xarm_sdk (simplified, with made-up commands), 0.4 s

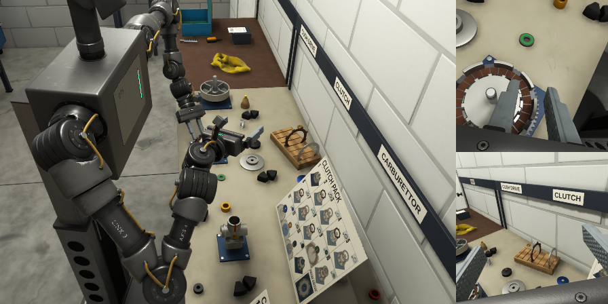R 439 28 438, 45 89 -7, 89 -44 15, 110. L 248 365 115, 44 -60 -67, -80 -60 1, 29. Base. Camera 483 -863 1105, -7 75 -65, 99 11 3
right.set_servo_cartesian([439.5, 27.5, 437.9, 115.7, -80.7, 127.5])
right.set_gripper_position(850)
left.set_servo_cartesian([248.0, 364.8, 114.7, 178.7, -47.9, -52.2])
left.set_gripper_position(228)
base.move(0.0, 0.0, 0.0)

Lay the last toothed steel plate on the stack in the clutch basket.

right.set_servo_cartesian([439.3, 27.4, 438.1, 115.7, -80.7, 127.5])
left.set_servo_cartesian([310.1, 373.3, 159.5, 159.6, -43.7, -22.0])
left.set_gripper_position(272)
